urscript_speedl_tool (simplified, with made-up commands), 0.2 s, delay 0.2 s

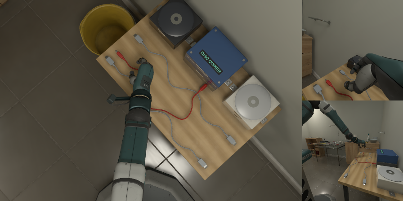R -45 1257 231, -30 86 41, 54 -20 82, 15, tips 15 26 124, 15 68 125, 7 43 74. Base. Camera 1373, 1 100 10, 100 -1 0

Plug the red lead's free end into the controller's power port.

speedl(in_tool([-0.017, -0.010, 0.155, 0.01, 0.58, 0.58]), a=5)
rq_move(216)
set_thumb([0.000, 0.000, 0.000])
set_index([0.000, 0.000, 0.000])
set_middle([0.000, 0.000, 0.000])
set_base([0.000, 0.000, 0.00])
